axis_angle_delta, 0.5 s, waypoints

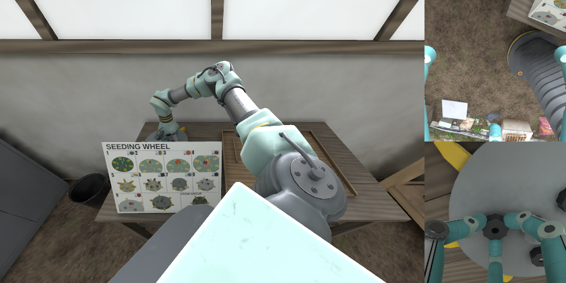R 574 -329 896, 0 0 -100, 99 -14 0, 25, tips 0 -20 146, 18 10 147, -19 11 146. L 495 191 1209, 0 0 -100, 0 -100 0, 142, tips 0 82 147, 71 -41 147, -71 -41 147. Base. Head -50 46. Camera 77 -62 1444, 44 -53 -72, -77 -64 0

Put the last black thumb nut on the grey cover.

right position: 0.0 0.0 -0.7; rotation: -0.03 0.01 -1.00 5.9; gripper: 1.1; thumb: 0.0 0.8 -0.3; index: -1.0 -0.5 -0.4; middle: 1.1 -0.6 -0.5
left position: 0.1 0.0 -0.1
base: 0.0 0.0 0.0
